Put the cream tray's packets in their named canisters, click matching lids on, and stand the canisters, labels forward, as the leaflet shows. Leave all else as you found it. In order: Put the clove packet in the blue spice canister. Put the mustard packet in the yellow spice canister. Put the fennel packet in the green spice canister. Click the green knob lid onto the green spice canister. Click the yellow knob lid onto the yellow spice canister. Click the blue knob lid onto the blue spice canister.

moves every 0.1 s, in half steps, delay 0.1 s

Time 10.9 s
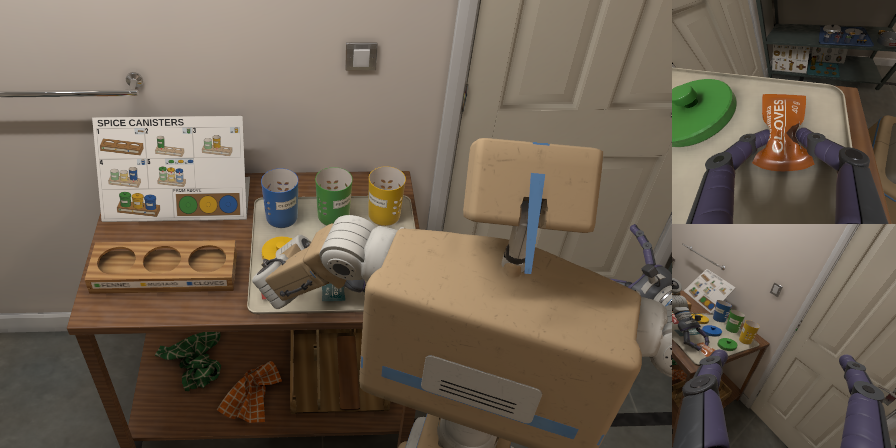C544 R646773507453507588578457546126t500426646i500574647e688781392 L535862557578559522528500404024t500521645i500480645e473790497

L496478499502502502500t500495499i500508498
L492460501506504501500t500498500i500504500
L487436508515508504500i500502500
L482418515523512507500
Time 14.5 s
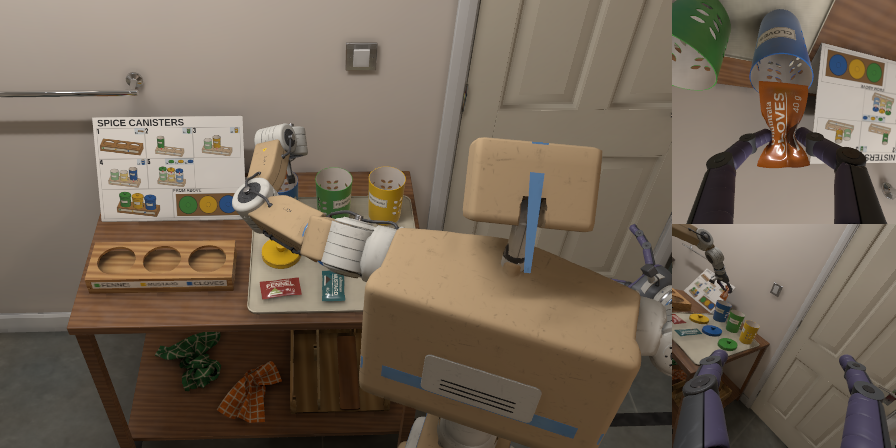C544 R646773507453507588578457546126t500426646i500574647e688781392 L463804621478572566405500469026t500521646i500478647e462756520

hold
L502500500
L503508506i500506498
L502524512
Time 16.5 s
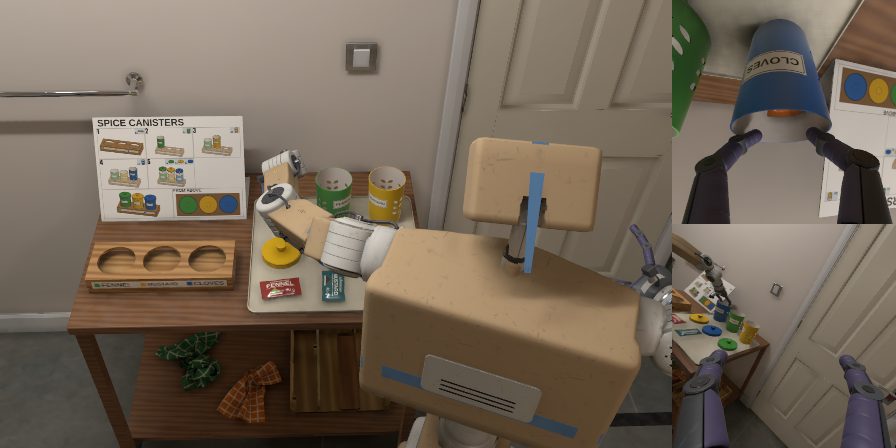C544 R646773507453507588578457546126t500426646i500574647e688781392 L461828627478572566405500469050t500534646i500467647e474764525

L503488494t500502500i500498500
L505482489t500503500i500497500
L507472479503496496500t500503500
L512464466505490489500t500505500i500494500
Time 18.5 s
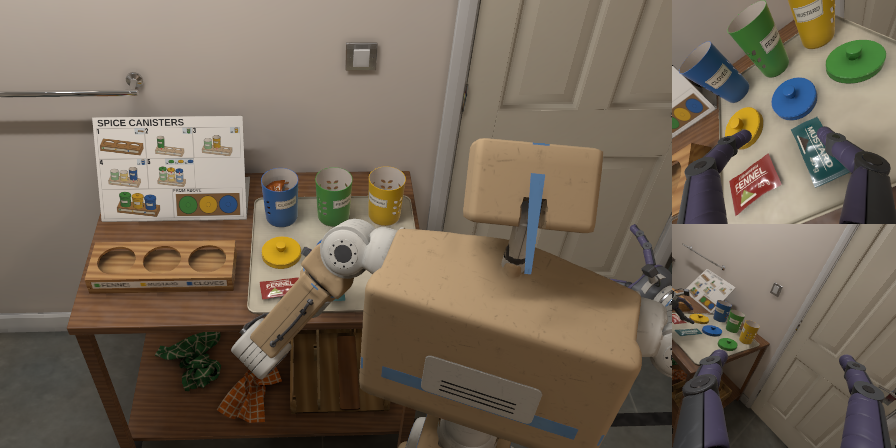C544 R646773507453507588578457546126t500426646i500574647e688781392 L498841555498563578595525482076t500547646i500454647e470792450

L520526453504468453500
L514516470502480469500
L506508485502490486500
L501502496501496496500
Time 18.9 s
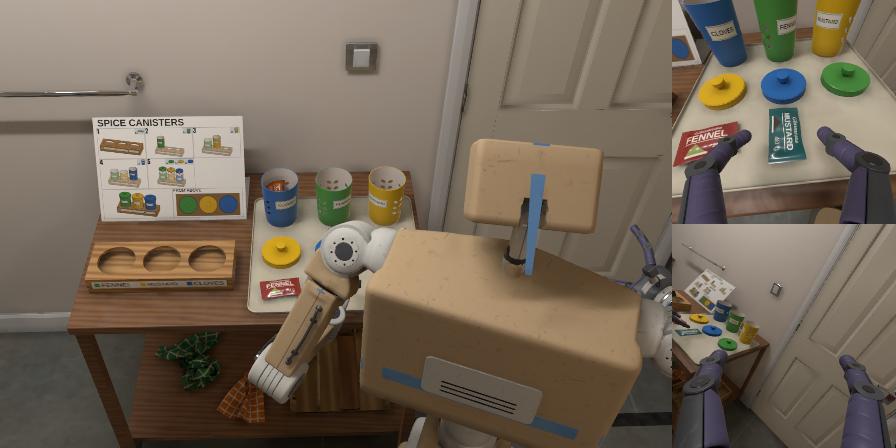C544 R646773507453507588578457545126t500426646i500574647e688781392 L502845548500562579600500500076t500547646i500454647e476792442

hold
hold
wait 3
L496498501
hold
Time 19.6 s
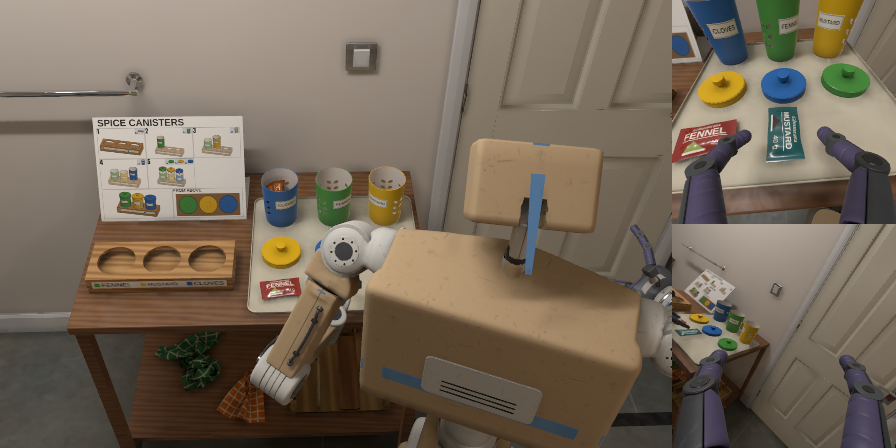C544 R646773507453507588578457546126t500426646i500574647e688781392 L501846548500562579600500500076t500547646i500454647e476793441

L498500500
hold
hold
L498510502
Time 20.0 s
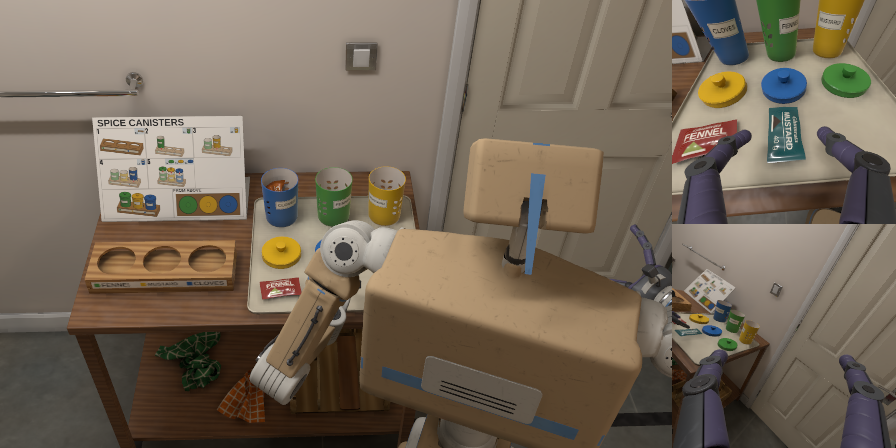C544 R646773507453507588578457545126t500426646i500574647e688781392 L501846548500562579600500500076t500547646i500454647e476793442

L499524508
L500544514
L500558516
L500556514
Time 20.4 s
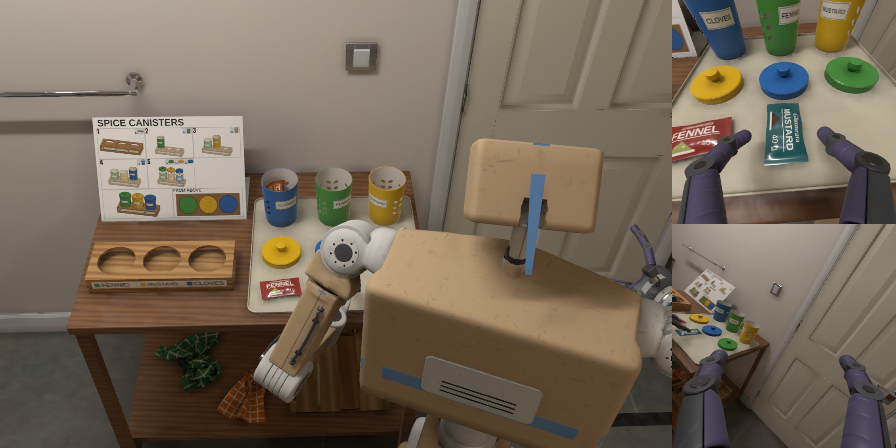C544 R646773507453507588578457545126t500426646i500574647e688781392 L501855551500561579600500500076t500547646i500454647e479795445

L501544508498500498500t500494500i500506500
L500528502t500488500i500512500
L498514500t500488500i500512500
L498506498t500488500i500512500
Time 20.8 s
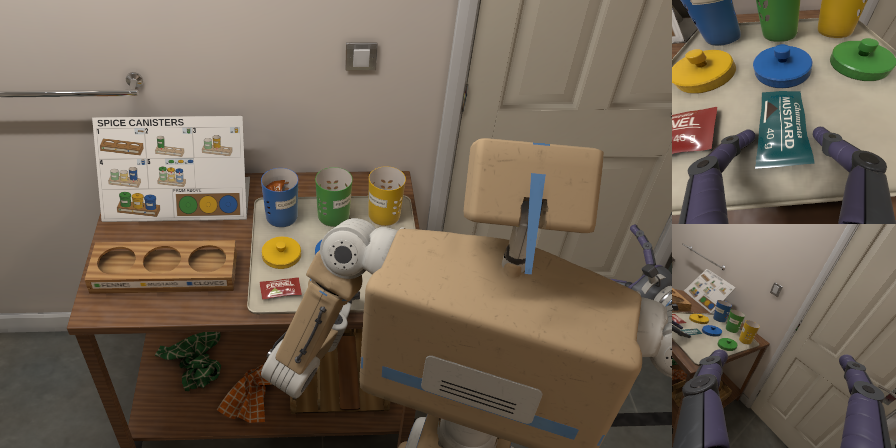C544 R646773507453507588578457546126t500426646i500574647e688781392 L501862552500562579600500500058t500537646i500462647e481797448

L500502498t500488500i500512500
Lt500488500i500512500
Lt500494500i500512500
Li500512499
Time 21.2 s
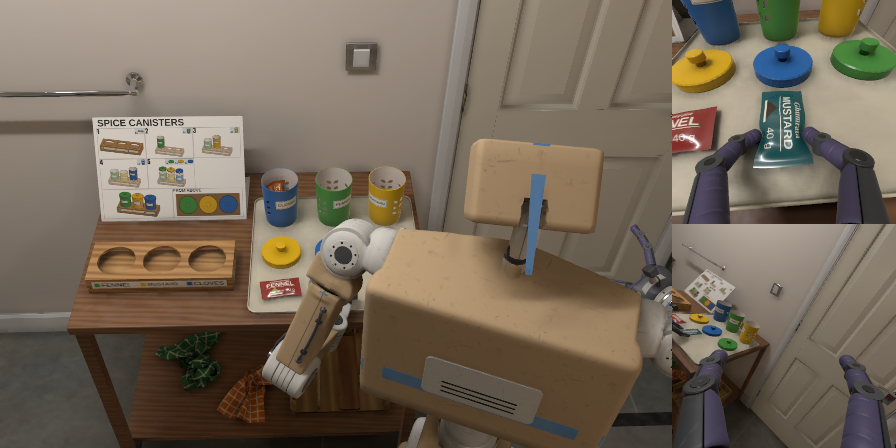C544 R646773507453507588578457545126t500426646i500574647e688781392 L501862552500562579600500500045t500529647i500467647e481797448

Lt500494498i500508498
Lt500489497i500513496
Lt500486496i500517495
Li500515496
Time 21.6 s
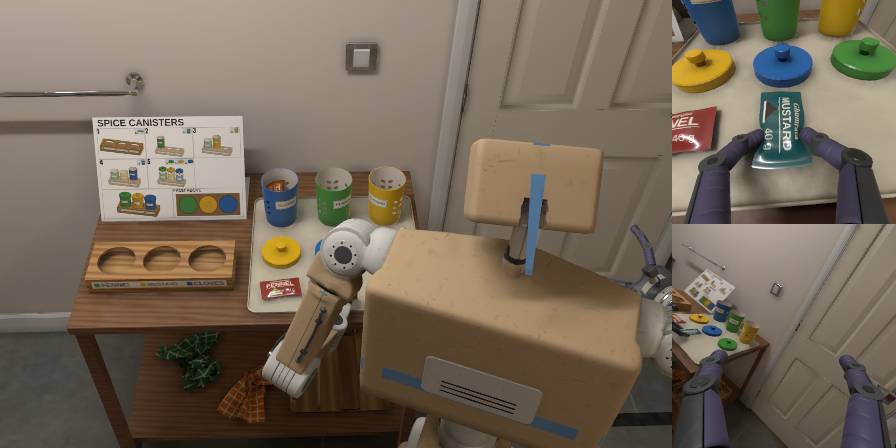C544 R646773507453507588578457545126t500426646i500574647e688781392 L502862552500562579600500500037t500525646i500472646e481797448

Lt500490497i500513497
Lt500491498i500511498
hold
Lt500492498i500510497
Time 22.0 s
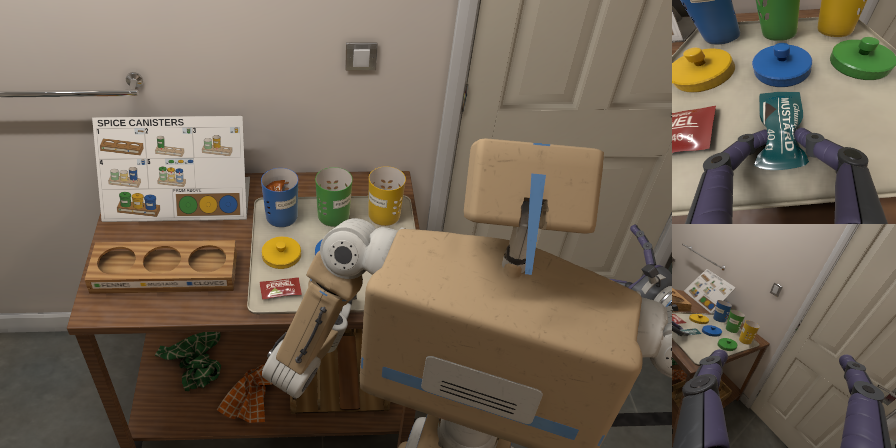C544 R646773507453507588578457545126t500426646i500574647e688781392 L502862552500562578600499500024t500519645i500479645e481797448

Lt500492498i500510497
Lt500494499i500507499
Lt500496500i500504500
Li500503500
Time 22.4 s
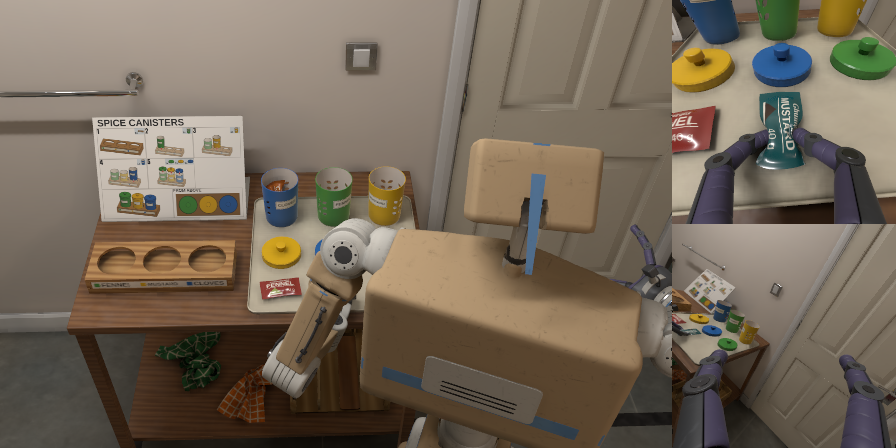C544 R646773507453507588578457545126t500426646i500574647e688781392 L502862552500562578600499500023t500519645i500479645e481797448

Lt500497500i500503500
Lt500500501i500499501
hold
Lt500499500i500501500
L498500500t500494498i500508498
L498494500500502502500
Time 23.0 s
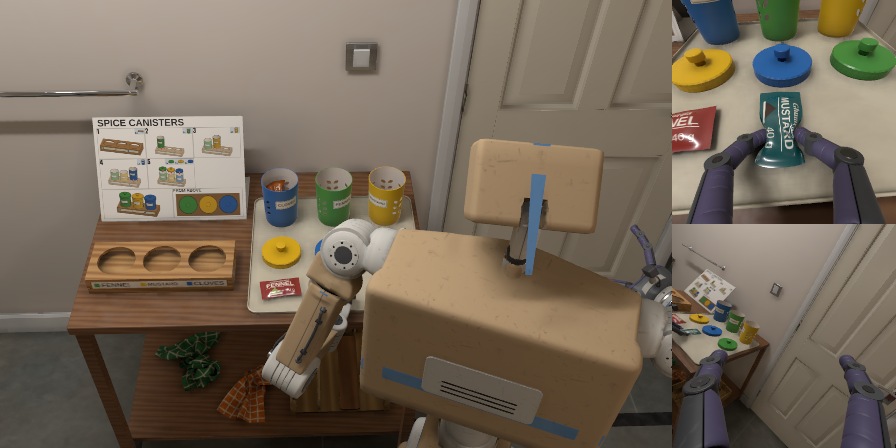C544 R646773507453507588578457545126t500426646i500574647e688781392 L502862552500562579600499500027t500520647i500476647e481797448

L498478502501504504500i500509498
L501456506499506508500t500496499i500505499e480492501
L506434511500512516500e473490508
L509418519499520524500i500505499
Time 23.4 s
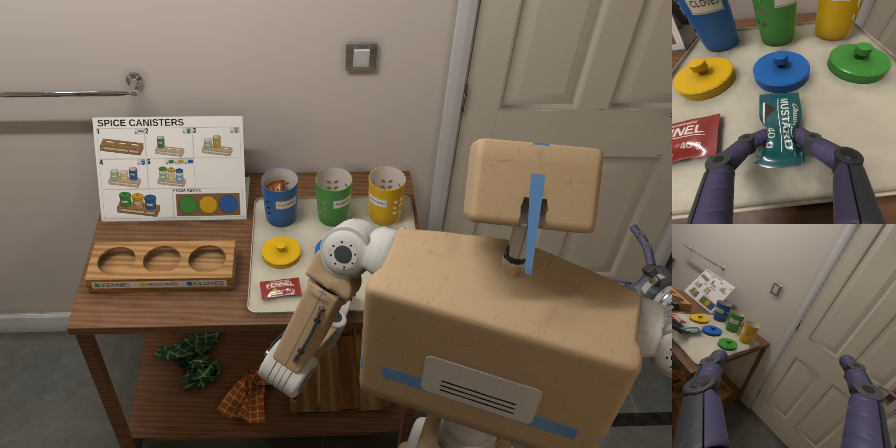C544 R646773507453507588578457546126t500426646i500574647e688781392 L502856553500562578600504496025t500519646i500477647e477796449

L514414528499534538500
L517416538499550553500
L520422546500562564500i500505499
L523422549502570574500t500496499i500504499
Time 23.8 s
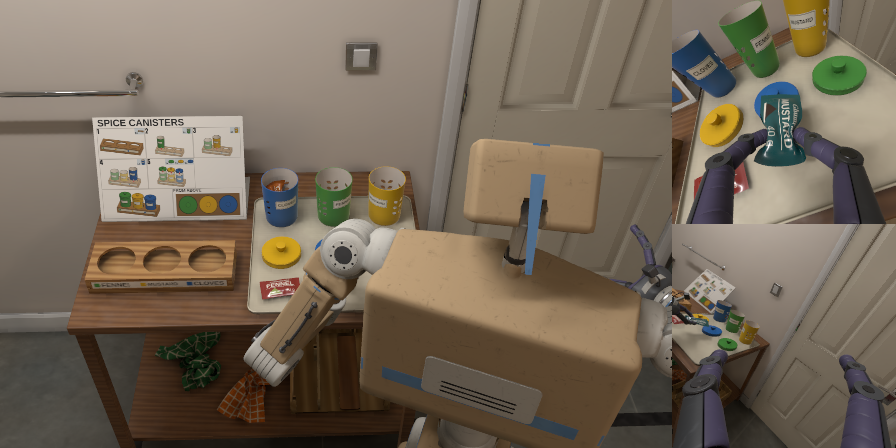C544 R646773507453507588578457545126t500426646i500574647e688781392 L505838560503563577588535468025t500519646i500477647e468793459

L525424549502574576500
L527424551504576574500t500497499
L527426553504578576500i500503499
L527430555506578576500
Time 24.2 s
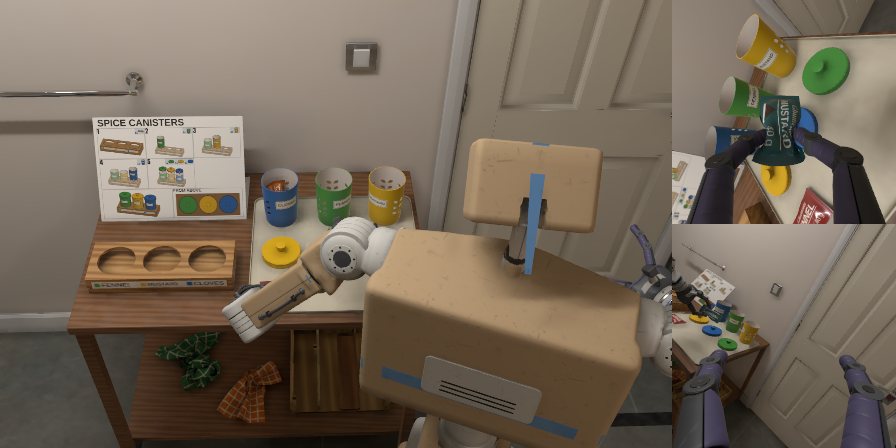C544 R646773507453507588578457545126t500426646i500574647e688781392 L511822571509565576527571436026t500520646i500477647e457782484

L526440561506574574500i500504499
L529444571506576574500t500495499i500506499
L534446578506580574500t500494498i500507498
L539450582507580572500
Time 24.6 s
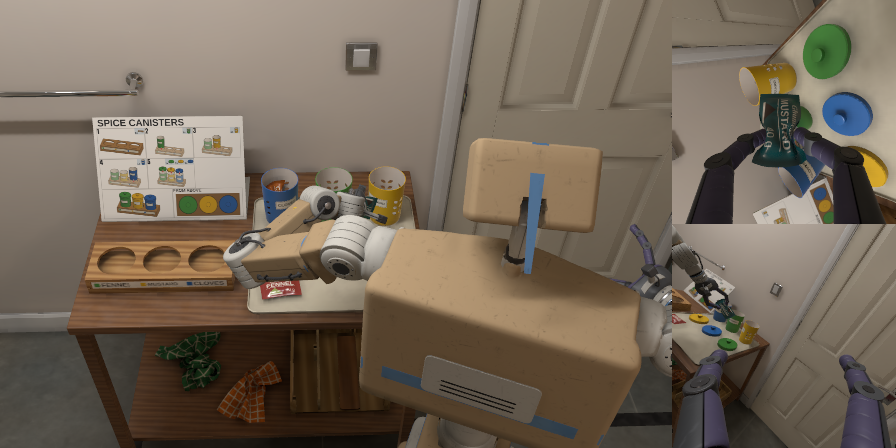C544 R646773507453507588578457545126t500426646i500574647e688781392 L517809586513567573451569446026t500519647i500476647e462773508

L541454583509578569500t500496499
L544456587513580567500i500505499
L546468589514576563500t500497499i500504499
L546482593515570556500
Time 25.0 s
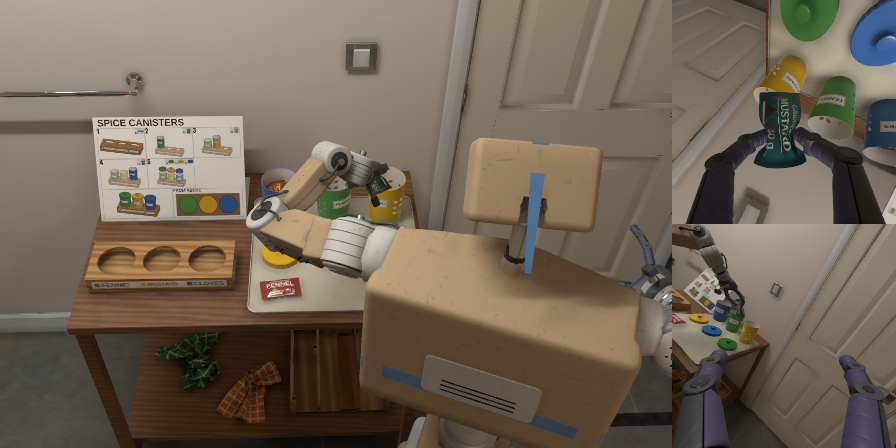C544 R646773507453507588578457545126t500426646i500574647e688781392 L526801604519570569406532494025t500519647i500477646e473765524

L543498585514554545500t500497499i500503499
L538510572512538531500
L527514551508522517500
L516512532507510507500t500496499i500506499
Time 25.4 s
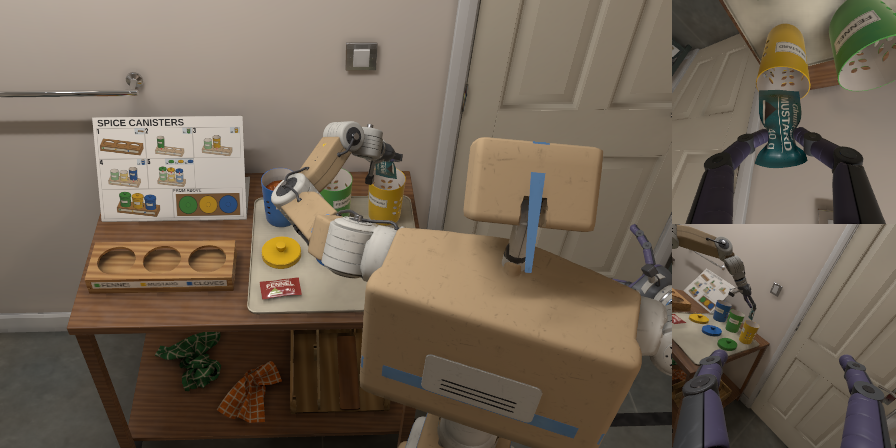C544 R646773507453507588578457545126t500426646i500574647e688781391 L535802622523571566405502531026t500519646i500476647e485760532

L508506513504502501500t500495498i500507498
Li500507499
hold
hold
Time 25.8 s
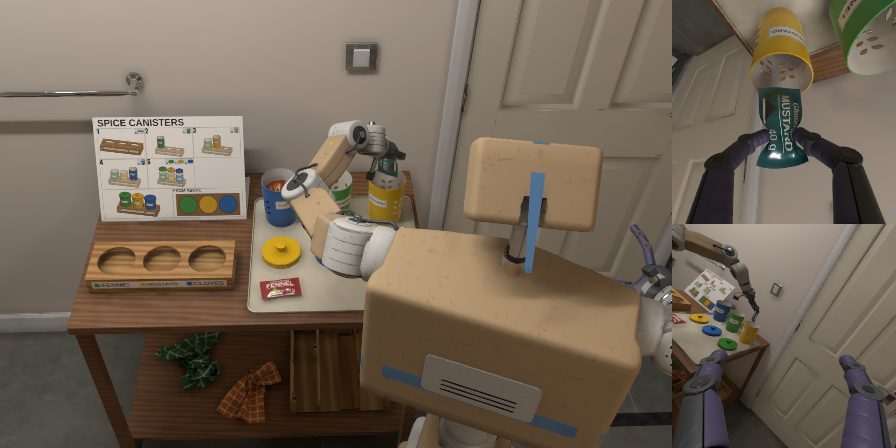C544 R646773507453507588578457545126t500426646i500574647e688781391 L536804625523571567406500533024t500518646i500477647e487760533

Lt500497499i500505499
Li500504499
Lt500498500i500503499
L501498496i500502499
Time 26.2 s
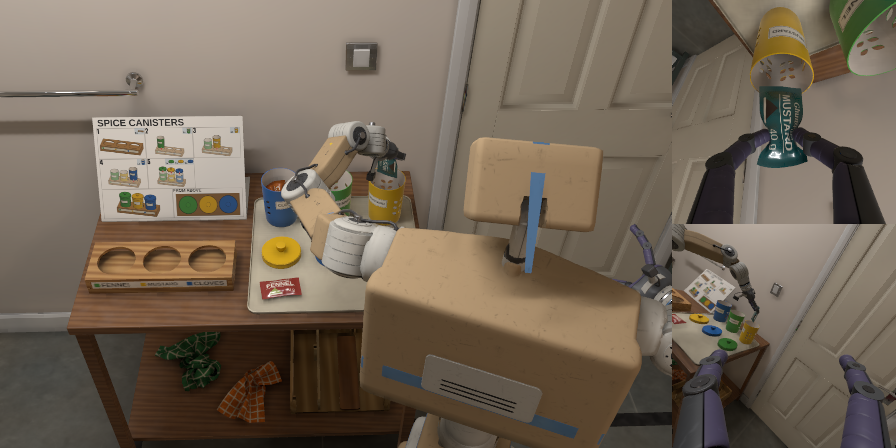C544 R646773507453507588578457546126t500426646i500574647e688781391 L536804625523571567406500533024t500518646i500477647e487760533

Lt500498499
Lt500498499
hold
Lt500496499i500506499
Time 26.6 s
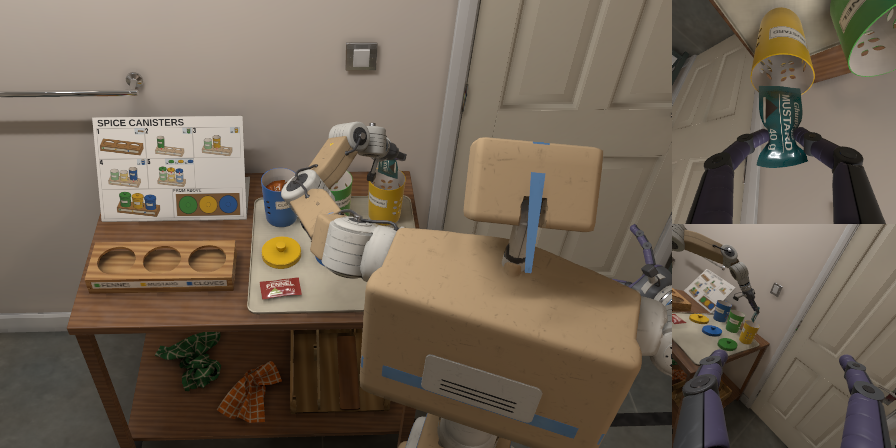C544 R646773507453507588578457546126t500426646i500574647e688781391 L536804625523570567406500533027t500519646i500476647e487760532

L500498498t500495498i500507498
L501506504
L499520510
L500540516t500496499
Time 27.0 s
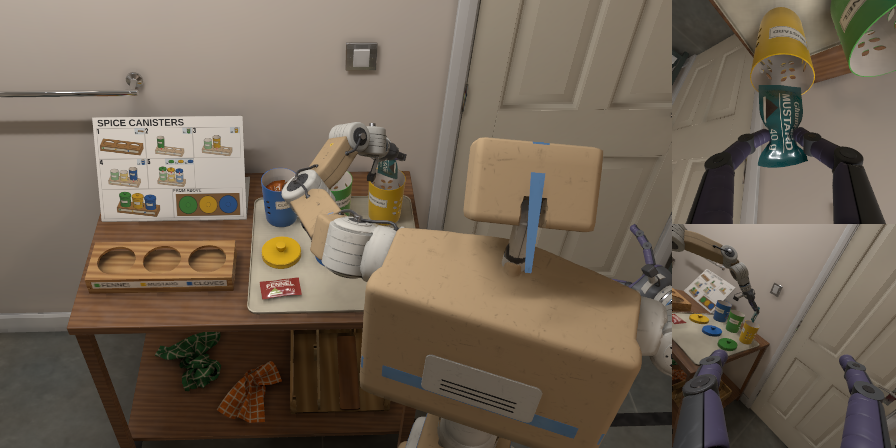C544 R646773507453507588578457546126t500426646i500574647e688781391 L537806626523570567406500533024t500518646i500477646e488761533

L502554516
L504564514i500505499
L503564510
L507558505
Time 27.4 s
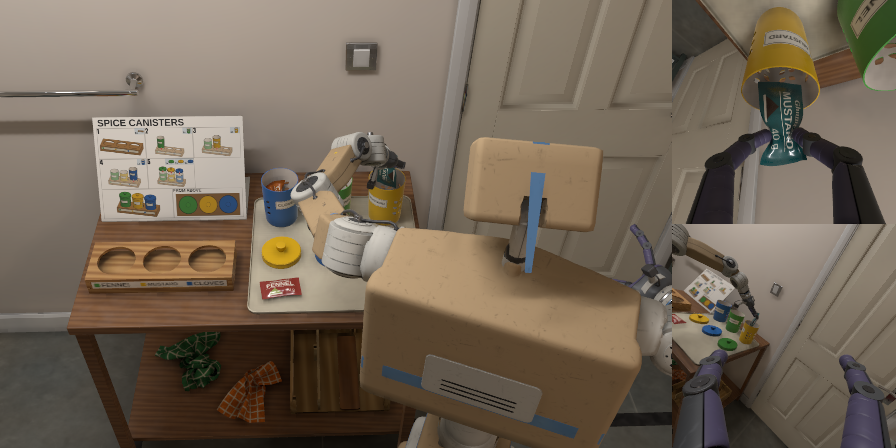C544 R646773507453507588578457546126t500426646i500574647e688781391 L537818629523571567406500533022t500517646i500478646e494764533

L506546501t500498499i500504499
L504530499t500504500i500499500
L502514500t500512500i500492500
Lt500517501i500487501
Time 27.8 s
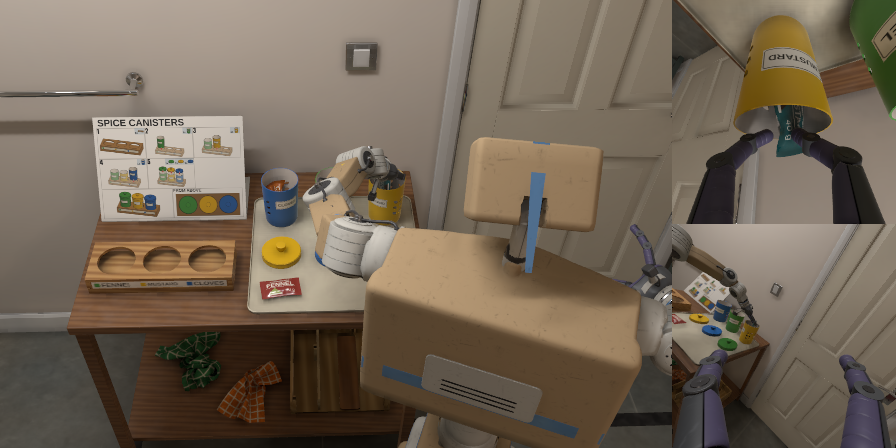C544 R646773507453507588578457545126t500426646i500574647e688781391 L538827630523571567406500533022t500518645i500480646e499766533

hold
hold
hold
hold
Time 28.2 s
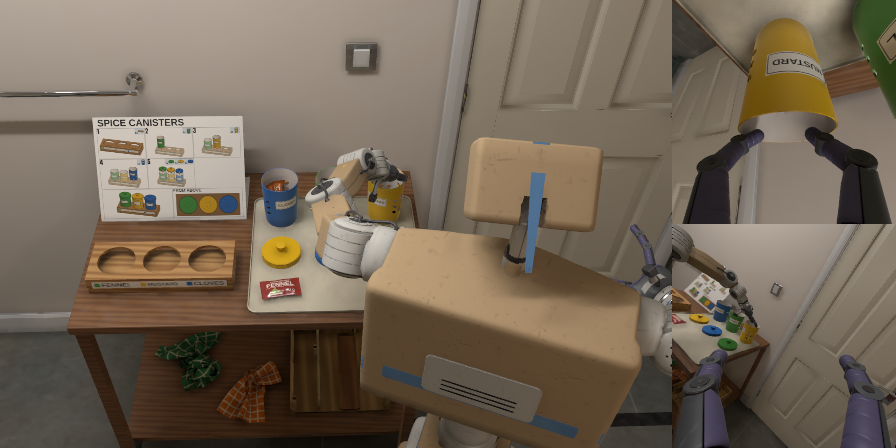C544 R646773507453507588578457546126t500426646i500574647e688781391 L539828631523570567406500533048t500533646i500468647e499766533

hold
L497496496
hold
hold
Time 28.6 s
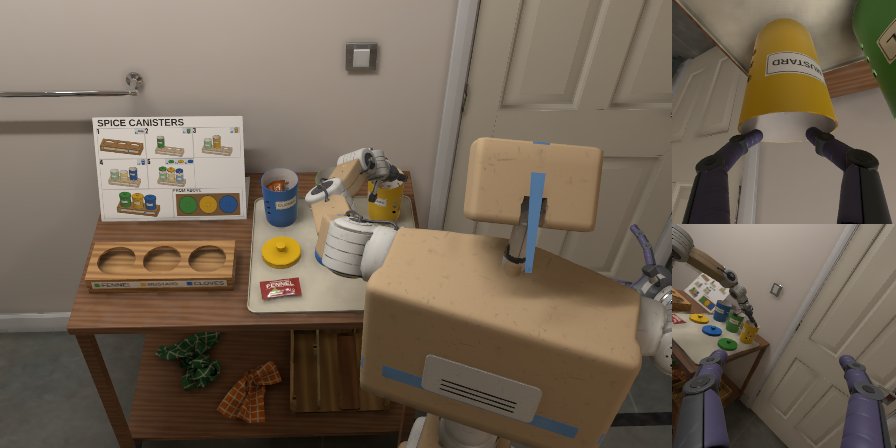C544 R646773507453507588578457546126t500426646i500574647e688781391 L539828631523570567406500533049t500534646i500468647e499766533

hold
L497490494t500504500i500496500
L496482488
L493472479499498496500t500503500
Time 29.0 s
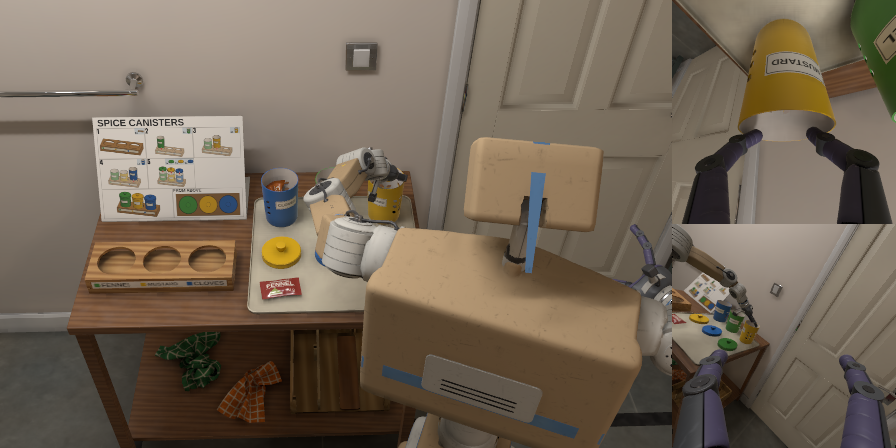C544 R646773507453507588578457546126t500426646i500574647e688781391 L538826630523571567405500533054t500536646i500465647e497766532

L487464465496494488500t500505500i500494500
L478466442491488475500t500510500i500489500
L468474424485482462500
L459488404477472447500
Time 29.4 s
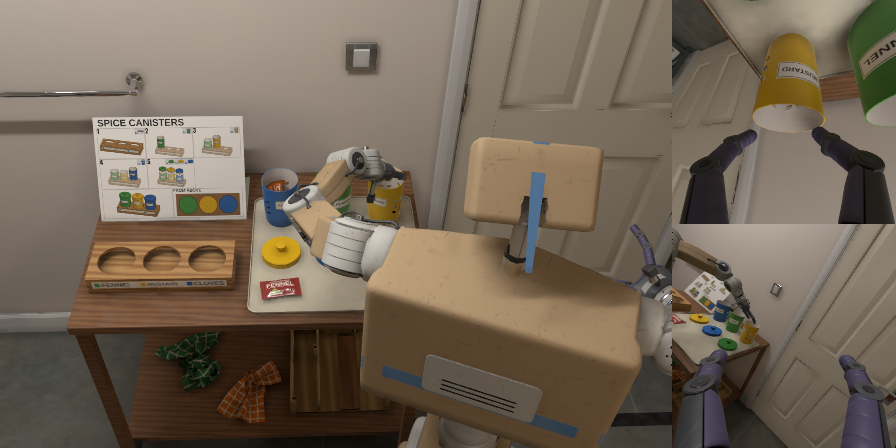C544 R646773507453507588578457546126t500426646i500574647e688781391 L534820619529570565404517524071t500545646i500457647e482770526

L456502393467466436500
L455510389461464433500
L455514391455464433500e421502424
L455520389449462434500
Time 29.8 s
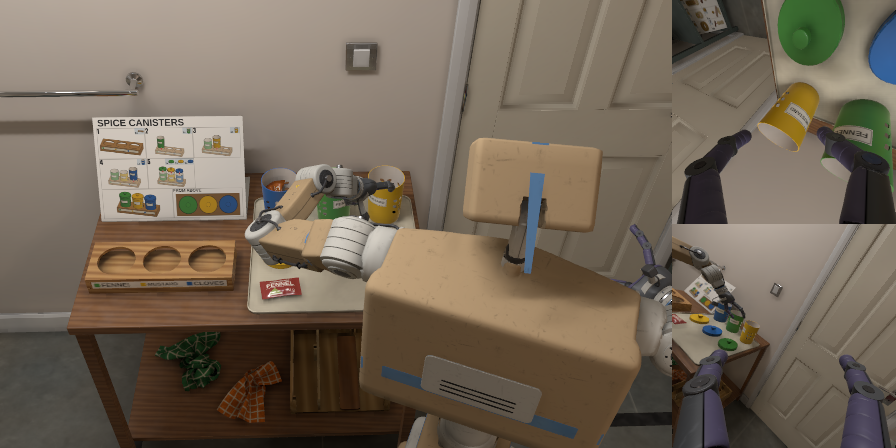C544 R646773507453507588578457546126t500426646i500574647e688781392 L525822596545569557422561488076t500547646i500454647e464773509

L458524395446462439500
L460534398442460441500
L461540404438460446500
L461544406435458450500
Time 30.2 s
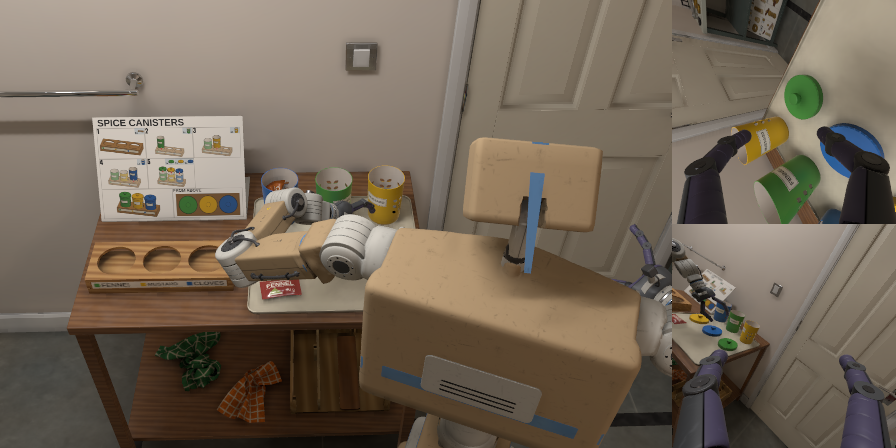C544 R646773507453507588578457546126t500426646i500574647e688781392 L517829574559567544462572442076t500547646i500454647e453773494

L463546406429458453500
L464548408428458457500
L466546412428460461500
L469542417433464468500
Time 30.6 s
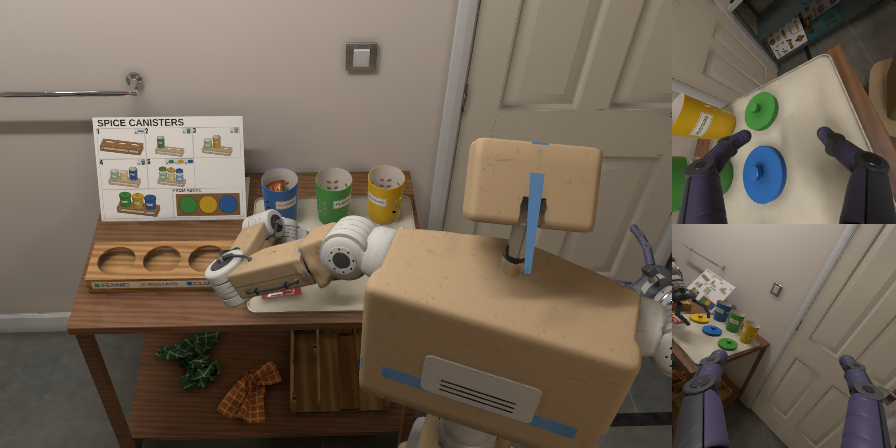C544 R646773507453507588578457546126t500426646i500574647e688781392 L510839554570565530505537407076t500547646i500454647e451775483

L475536431440470476500
L481526450456480486500
L487516465471486492500
L494506483487494496500
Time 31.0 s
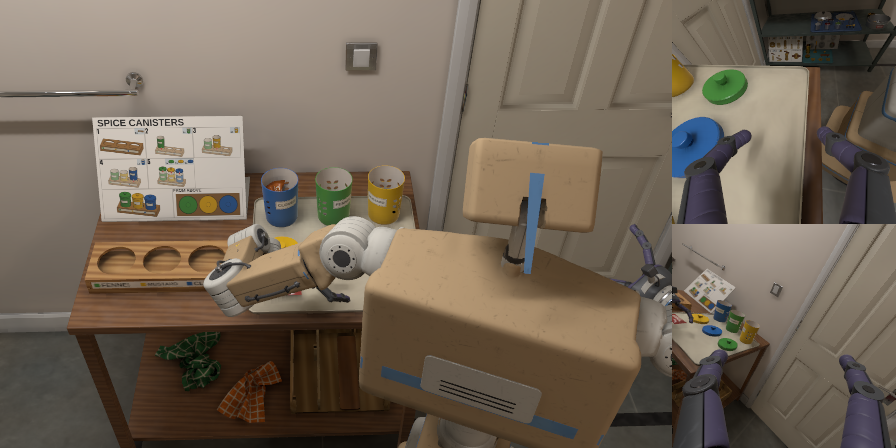C544 R646773507453507588578457546126t500426646i500574647e688781392 L505845543574564520525502403076t500547646i500454647e451776480

hold
hold
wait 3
L502496500
hold
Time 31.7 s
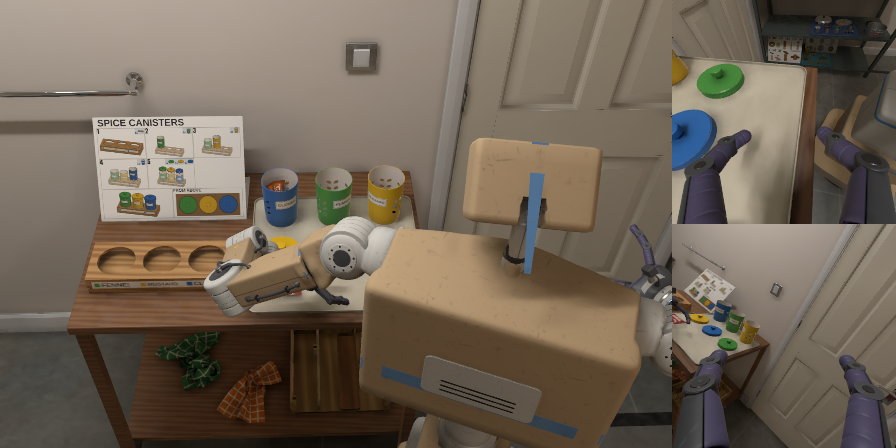C544 R646773507453507588578457546126t500426646i500574647e688781392 L505846542574564519525500403076t500547646i500454647e451776480

hold
hold
L500498498 E508504
E528513
E551524
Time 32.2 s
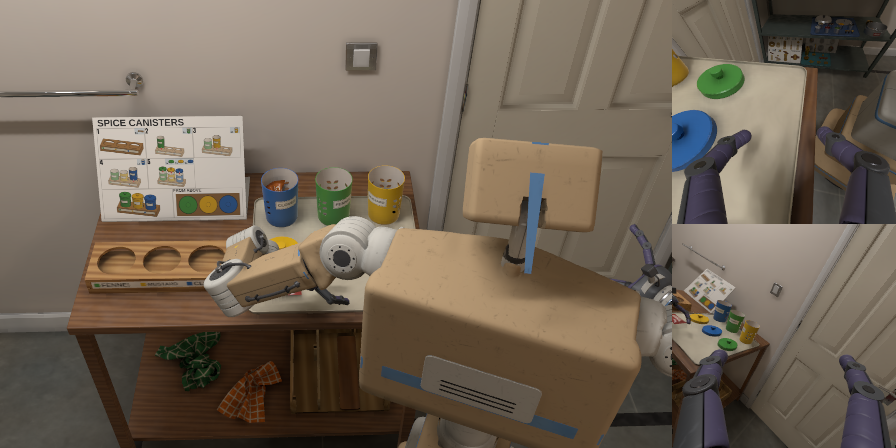C544 R646773507453507588578457546126t500426646i500574647e688781392 L505846543574564519525500403076t500547646i500454647e451776481

E560528
E547522
hold
hold
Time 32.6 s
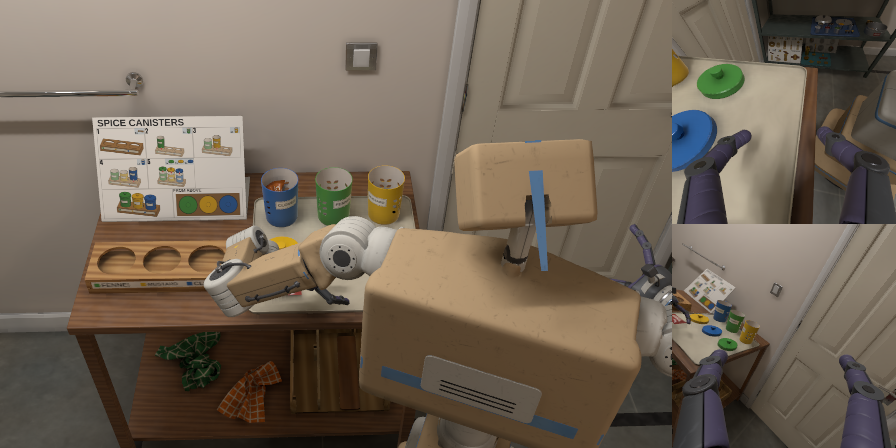C544 R646773507453507588578457546126t500426646i500574647e688781392 L505846543574564519525500403076t500547646i500454647e451776481

hold
hold
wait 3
B499504500
B498514500
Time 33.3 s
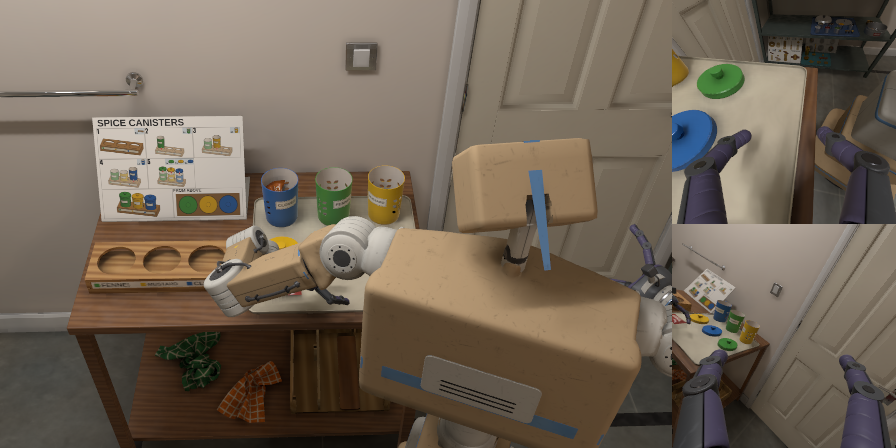C544 R646773507453507588578457546126t500426646i500574647e688781392 L505846543574564519525500403076t500547646i500454647e450776481

B496525499
B494536499
B493544499
B492551499
